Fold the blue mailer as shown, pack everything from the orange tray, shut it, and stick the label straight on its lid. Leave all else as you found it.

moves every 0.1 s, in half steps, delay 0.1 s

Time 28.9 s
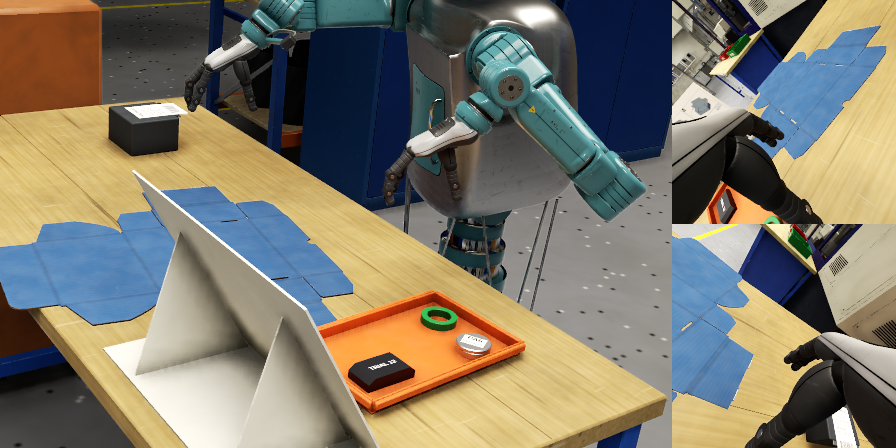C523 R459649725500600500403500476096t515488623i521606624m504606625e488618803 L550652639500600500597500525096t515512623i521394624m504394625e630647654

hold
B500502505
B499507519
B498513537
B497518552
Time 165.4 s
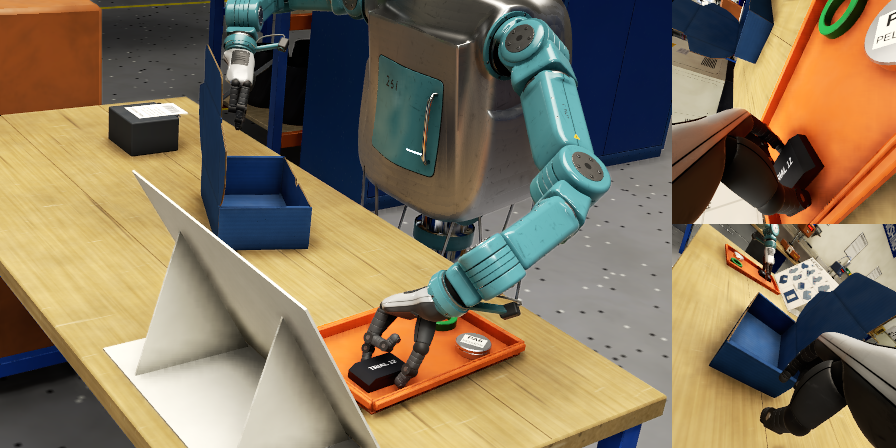C523 R467659734500599487498487401024t515519624i515574625m506544574e480613834 L535686558469591473566500425030t515484624i515422625m506456574e601631608

Lt500499500i500501500
Lt501495499i501506499m500500498
Lt501490498i502511498m500500497
Lt501488498i501512498m500500497
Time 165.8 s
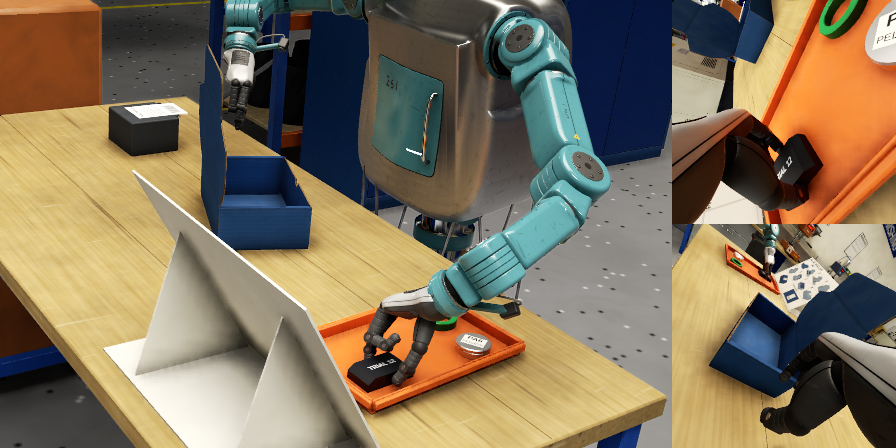C523 R467659734500599487498487401024t515519624i515574625m506544574e480613834 L535686558469591473566500425026t515482624i515425626m506456573e601631608

Lt501486497i501514497m500500497
Lm500500497
Lm500500497
Lm500500497
hold
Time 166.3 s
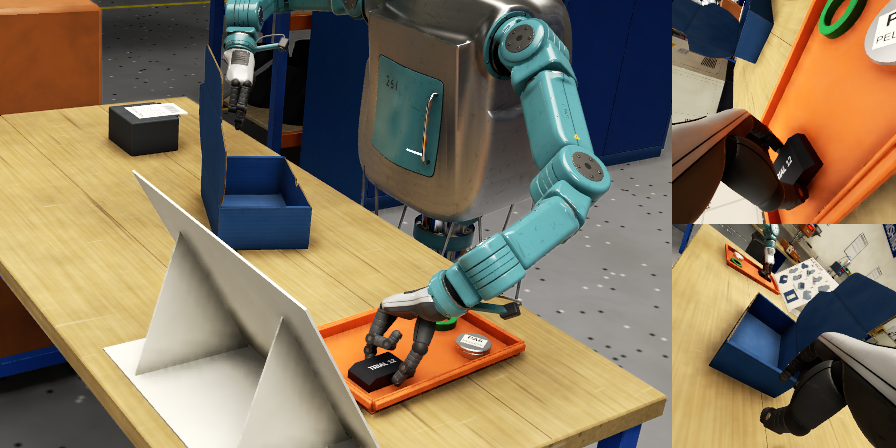C523 R467659734500599487498487401024t515519624i515574625m506544574e480613834 L535686558469591473566500425025t516481624i515426625m506456568e601631608

Lt500486498m500500497
hold
Lm500500497
L500498500
L500488500
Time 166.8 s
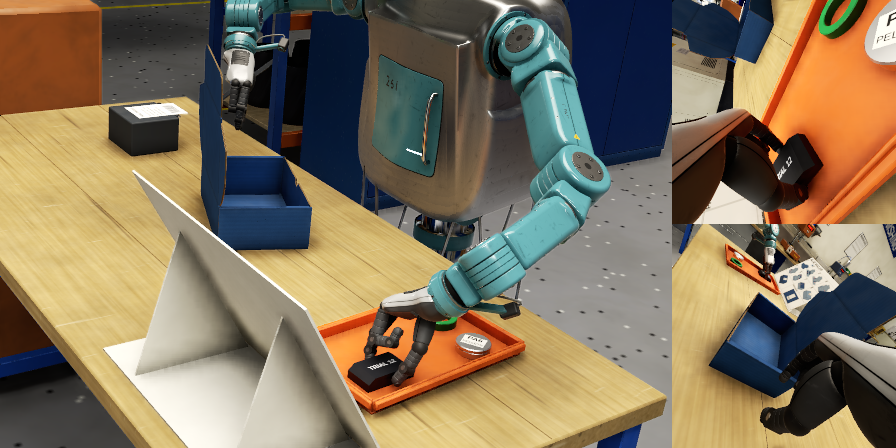C523 R467659734500599487498487401024t515519624i515574625m506544574e480613834 L535686558469591473566500425026t515481624i515426625m506456564e601631608

L500474500
L499460504
L493452515501498499500
L475456552506496494500
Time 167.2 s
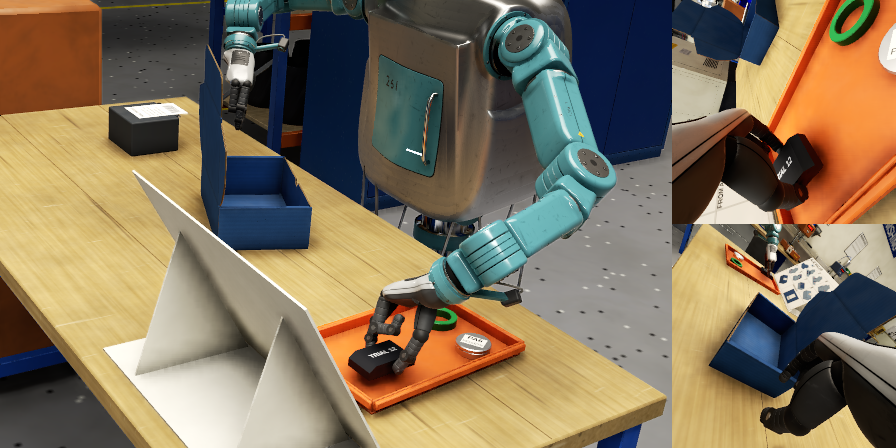C523 R467659734500599487498487401024t515519624i515574625m506544574e480613834 L534679559470591473567500425026t515481624i515426625m506456563e604629608

L456466590510492493500e541490502
L446472614511490492500
L445472619511490492500
L444472621511490492500
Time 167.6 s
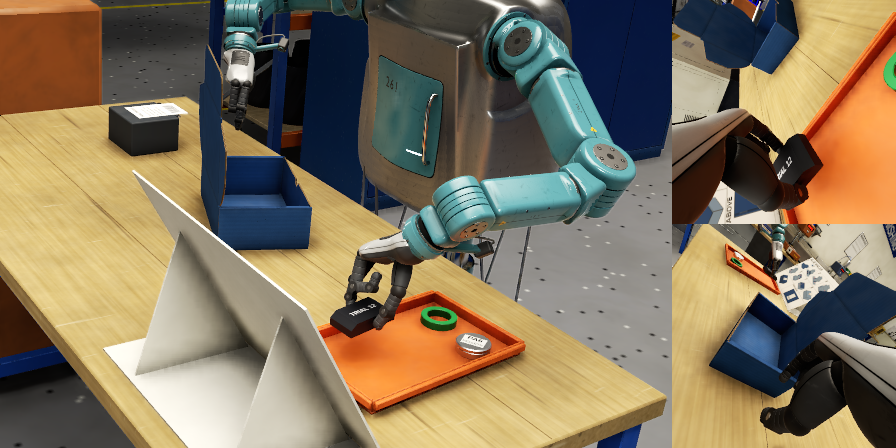C523 R467659734500599487498487401024t515519624i515574625m506544574e480613834 L526673577476594477571500429026t515481624i515426625m506456563e610628608

L444474621513490490500
L443474619514490492500
L443472619514490492500
L443472619513490490500
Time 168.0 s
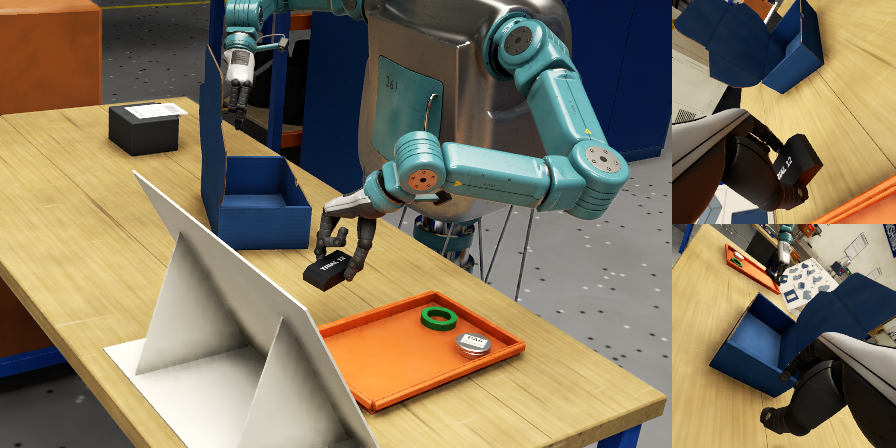C523 R467659734500599487498487401024t515519624i515574625m506544574e480613835 L515668602484597483576501435026t515481624i515426625m506456563e608629608

L444472618511490492500
L444474618511490492500
L443476619511490492500
L443480619511490492500
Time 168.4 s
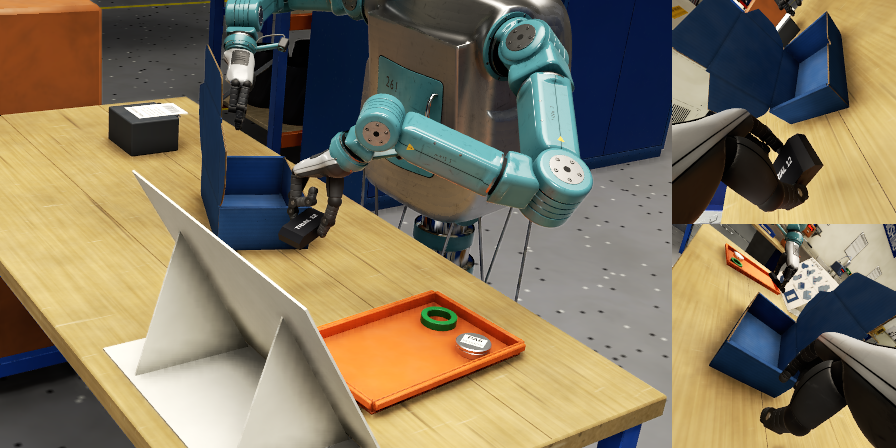C523 R467659734500599487498487401024t515519624i515574625m506544574e480613834 L502662630493599491581501441026t515481624i515426625m506456563e590635610

L444484621510492493500
L444490621507494496500
L445496622506496497500
L445500622
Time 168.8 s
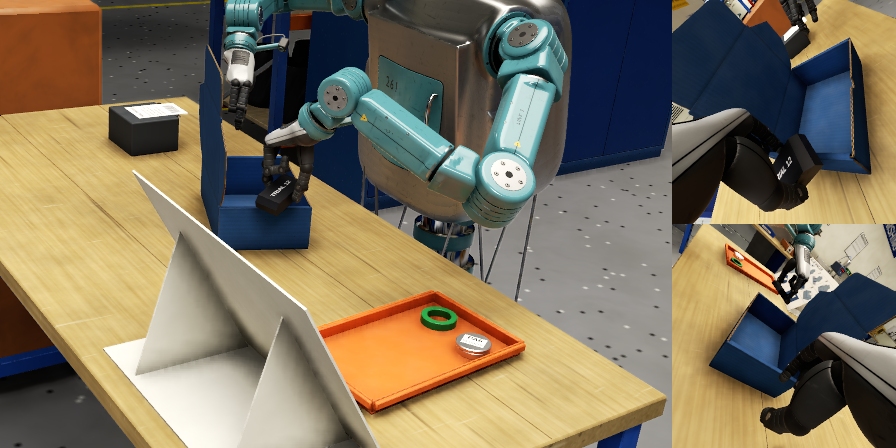C523 R467659734500599487498487401024t515519624i515574625m506544574e480613834 L492660653497600496583500445026t515481624i515426625m506456563e576638614

L444500621504498499500
L443498622504496499500
L445500622504496499500
L447502618504498499500
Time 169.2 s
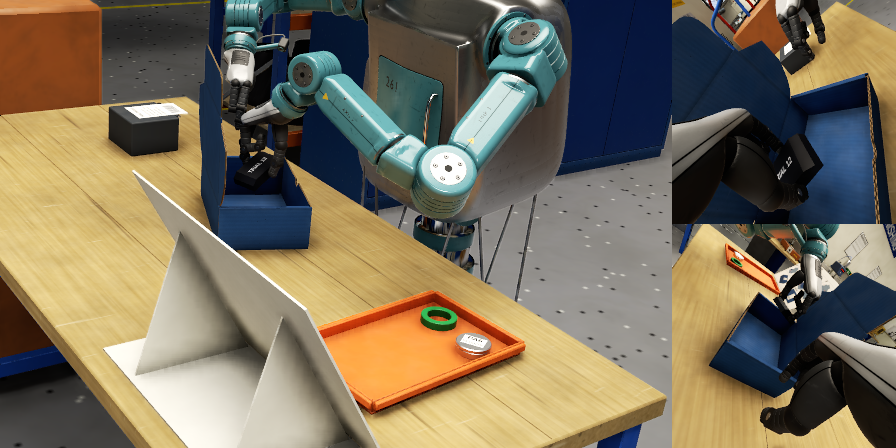C523 R467659734500599487498487401024t515519624i515574625m506544574e480613834 L480659678499600498585500447026t515481624i515426625m506456563e556641626

L451510608504498499500
L463534577
L479562542
L494582514
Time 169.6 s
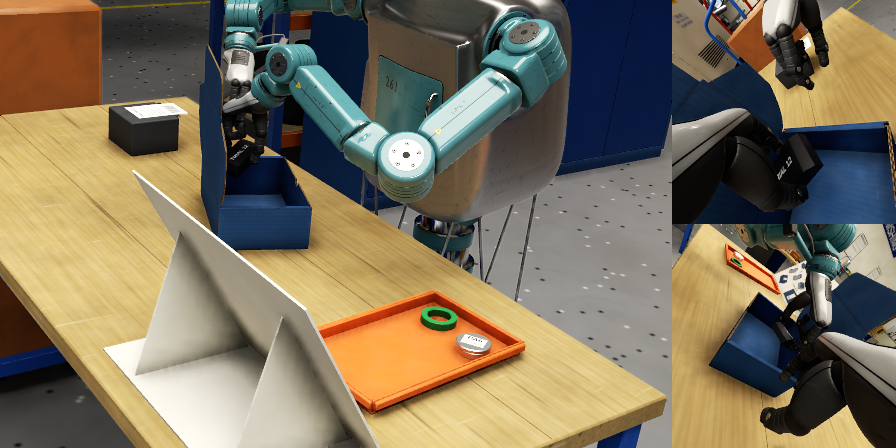C523 R467659734500599487498487401024t515519624i515574625m506544574e480613834 L471666698500600500585500448026t515481624i515426625m506456563e543643642

L500588503
L501572499500500500500
L500552500
L499532499
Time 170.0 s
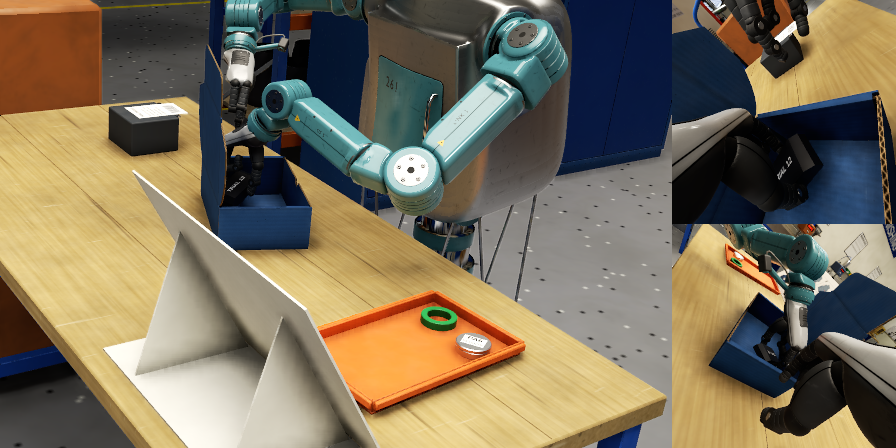C523 R467659734500599487498487401024t515519624i515574625m506544574e480613834 L471680699500600500585500448026t515481624i515426625m506456563e547649643

L500520500
L501510499
hold
hold
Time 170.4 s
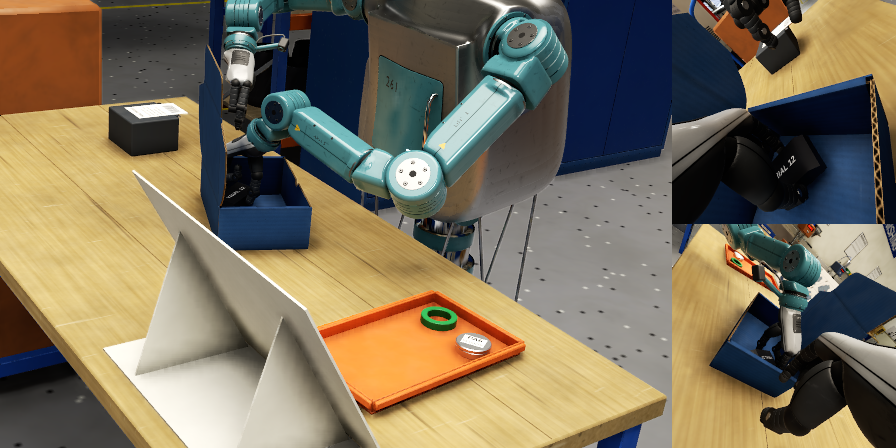C523 R467659734500599487498487401024t515519624i515574625m506544574e480613835 L471684699500600500585500448026t515481624i515426625m506456563e548650644

L500500500
hold
Lt501493499i501507499
Lt501500500i500501500
Lt500501500i500499500
Lt500501500i500499500
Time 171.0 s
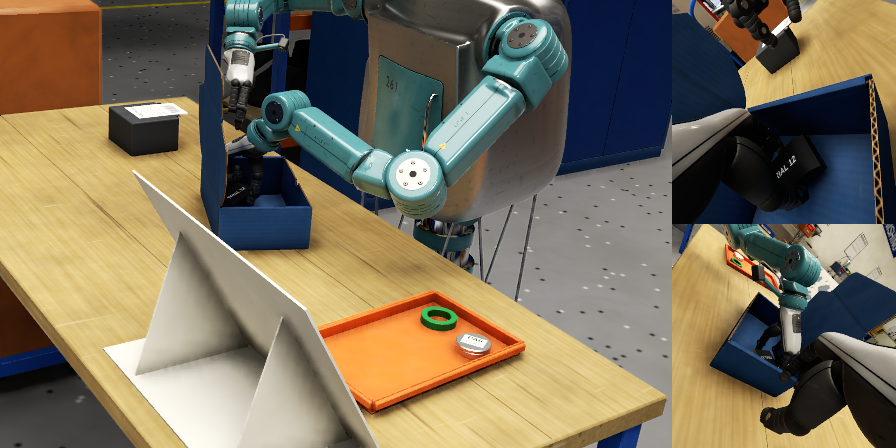C523 R467659734500599487498487401024t515519624i515574625m506544574e480613835 L471684699500600500585500448027t515483624i515425625m506456563e548650644

Lt500502500i500498500
Lt500503500i500497500
hold
Lm500501504
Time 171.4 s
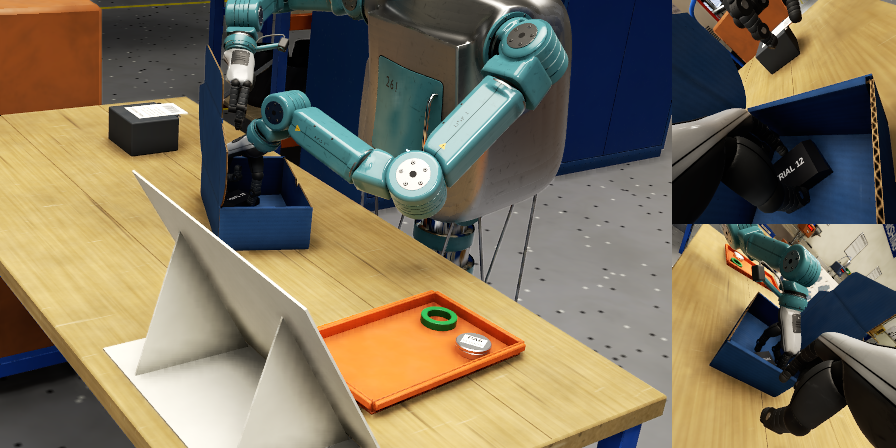C523 R467659734500599487498487401024t515519624i515574625m506544574e480613835 L471684699500600500585500448031t515485624i515422625m506456563e548650644

Lm500500506
Lm500500506
Lm500500506
Lm500500505
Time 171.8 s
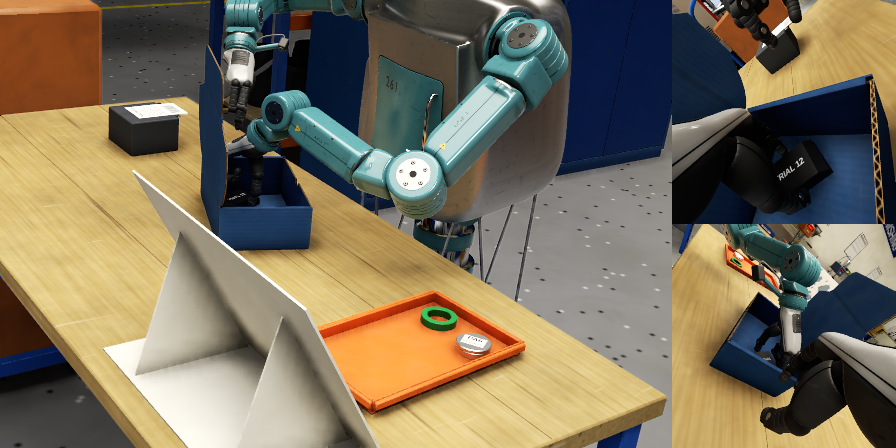C523 R467659734500599487498487401024t515519624i515574625m506544574e480613835 L471684699500600500585500448032t515486624i515421625m506456570e548650644

hold
hold
L500482500t500494500i500506500m500500501
L500460500t500489500i500511500
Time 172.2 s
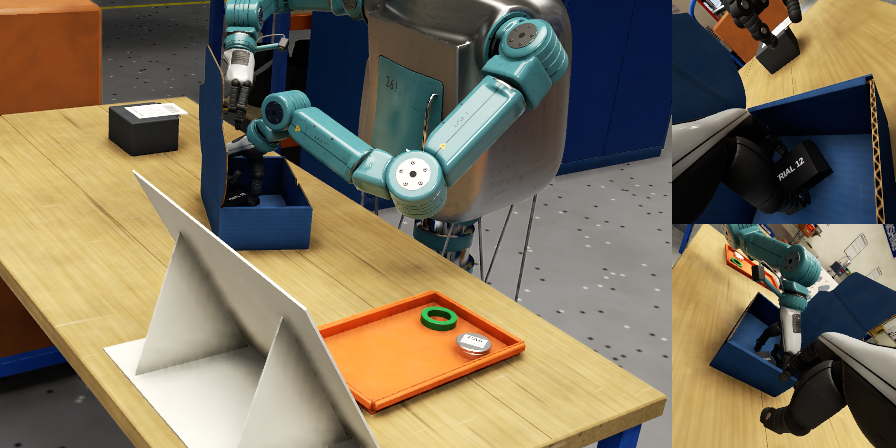C523 R467659734500599487498487401024t515519624i515574625m506544574e480613835 L471684699500600500585500448032t515486624i515421625m506456574e548650644

L499432501t500488500i500512500e478470488
L501416499t500499500i500501500
L509416489t501496499i501505499m500500499
L522428476500498500500t500499500i500503500m500499500
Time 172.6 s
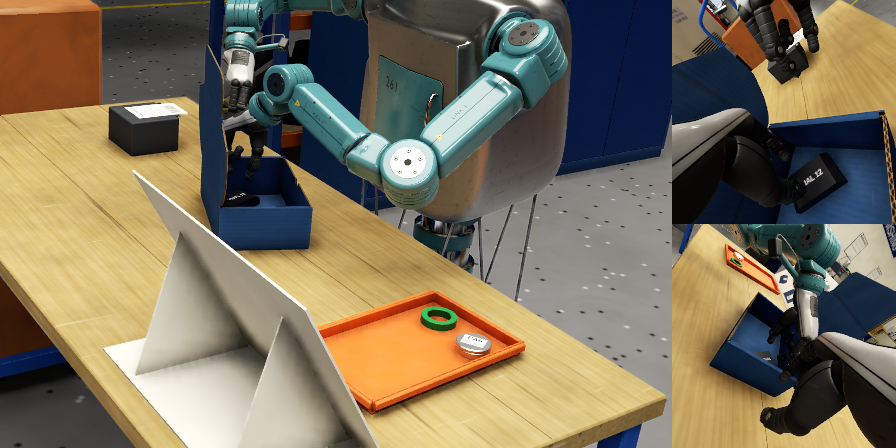C523 R467659734500599487498487401024t515519624i515574625m506544574e480613835 L471669698500600500585500448018t515477625i515430625m506457574e544645642

L548454446500496500500t500496500i500504500m500500501
L575480417499496499500t500496500m500500501
L591498398500496497500t500496499i500504499m500500499
L597502396501496499500t500499500i500501500m500500499
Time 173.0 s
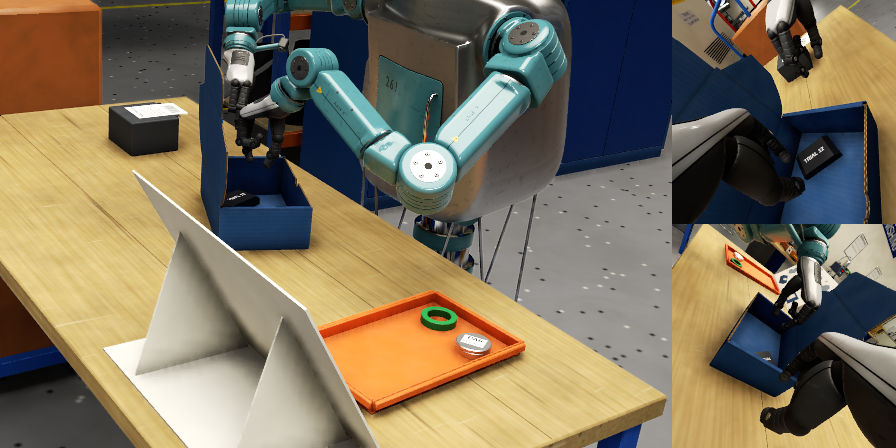C523 R467659734500599487498487401024t515519624i515574625m506544574e480613835 L483661686499600500586500450012t515472624i516435625m506457574e550643633

L598502394500496500500t500498499i500503499
L598502394t501493498i501507498m500500498
L597502393500498497500t500499500i500501500m500500501
L595502394t500497500i500503500m500500499
